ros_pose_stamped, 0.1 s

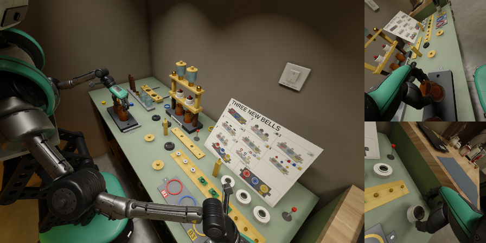R 401 -768 845, 0 0 -100, 50 -86 0, 60, tips 15 10 124, 24 84 125, 6 84 125, -10 40 66, -22 39 59. L 382 111 870, -1 -2 -100, -51 86 -1, 34, tips 15 -21 125, 24 -70 126, 6 -71 125, -10 -43 56, -22 -42 51. Base. Camera 172 -760 1443, 48 62 -62, 81 -59 4
right_pose: {position: {x: 0.4011, y: -0.7680, z: 0.8450}, orientation: {x: -0.965, y: -0.262, z: 0.001, w: 0.000}}
right_gripper: {position: 0.0596}
right_thumb: {thumb_x: 0.0150, thumb_y: 0.0098, thumb_z: 0.1244}
right_index: {index_x: 0.0238, index_y: 0.0845, index_z: 0.1254}
right_middle: {middle_x: 0.0063, middle_y: 0.0843, middle_z: 0.1254}
right_ring: {ring_x: -0.0097, ring_y: 0.0402, ring_z: 0.0658}
right_little: {little_x: -0.0216, little_y: 0.0388, little_z: 0.0594}
left_pose: {position: {x: 0.3822, y: 0.1110, z: 0.8697}, orientation: {x: 0.264, y: -0.964, z: 0.006, w: 0.008}}
left_gripper: {position: 0.0342}
left_thumb: {thumb_x: 0.0152, thumb_y: -0.0209, thumb_z: 0.1245}
left_index: {index_x: 0.0241, index_y: -0.0697, index_z: 0.1257}
left_middle: {middle_x: 0.0065, middle_y: -0.0706, middle_z: 0.1251}
left_ring: {ring_x: -0.0100, ring_y: -0.0432, ring_z: 0.0557}
left_little: {little_x: -0.0217, little_y: -0.0417, little_z: 0.0508}
base: {forward: 0.0000, left: 0.0000, turn_left: 0.000}

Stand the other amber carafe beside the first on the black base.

right_gripper: {position: 0.0595}
right_thumb: {thumb_x: 0.0151, thumb_y: 0.0096, thumb_z: 0.1244}
right_index: {index_x: 0.0238, index_y: 0.0841, index_z: 0.1246}
right_middle: {middle_x: 0.0062, middle_y: 0.0847, middle_z: 0.1253}
right_ring: {ring_x: -0.0097, ring_y: 0.0403, ring_z: 0.0656}
right_little: {little_x: -0.0215, little_y: 0.0388, little_z: 0.0594}
left_pose: {position: {x: 0.3823, y: 0.1109, z: 0.8644}, orientation: {x: 0.264, y: -0.964, z: 0.006, w: 0.008}}
left_gripper: {position: 0.0197}
left_thumb: {thumb_x: 0.0165, thumb_y: -0.0329, thumb_z: 0.1225}
left_index: {index_x: 0.0227, index_y: -0.0641, index_z: 0.1243}
left_middle: {middle_x: 0.0063, middle_y: -0.0657, middle_z: 0.1240}
left_ring: {ring_x: -0.0101, ring_y: -0.0435, ring_z: 0.0554}
left_little: {little_x: -0.0212, little_y: -0.0412, little_z: 0.0512}
